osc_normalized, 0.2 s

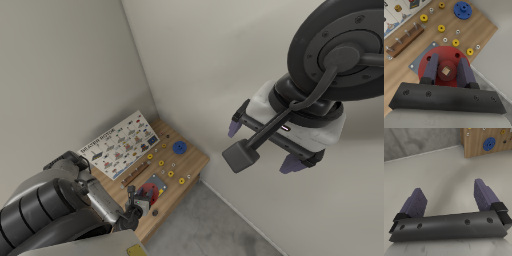R 379 27 742, 0 0 -100, 0 100 0, 94. L 132 279 241, 63 43 -65, 56 -83 1, 37. Base. Camera 212 47 960, 41 37 -83, 67 -74 0

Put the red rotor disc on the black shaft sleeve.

[0.000, 0.000, 0.000, 0.000, 0.000, 0.000, -1.00, -0.227, 0.089, 0.025, 0.005, 0.000, -0.086, 0.34, 0.000, 0.000, 0.000]
